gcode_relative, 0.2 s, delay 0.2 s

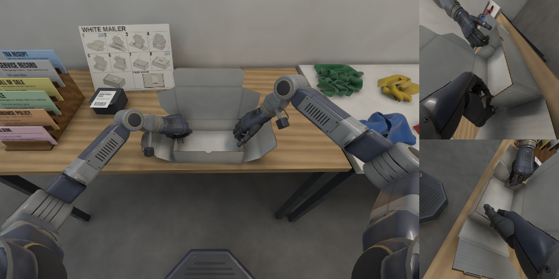R 527 -167 845, -3 -26 -97, 14 96 -26, 0, tips 65 96 80, 23 80 104, 5 84 111, -13 78 105, -32 69 91. L 568 107 814, 35 -9 -93, -23 96 -18, 0, tips 17 -37 105, 19 -51 108, 7 -46 62, -10 -42 56, -22 -41 51. Base. Head 0 52. Camera 107 0 1376, 62 0 -78, 0 -100 0

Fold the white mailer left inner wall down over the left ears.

T2 G91 G1 X-0.5 Y0.7 Z12.1 A-0.3 B0.8 C0.4 S2.3
T2 M100 (thumb) -0.3 3.3 0.8
T2 M100 (index) -1.0 -2.9 -0.3
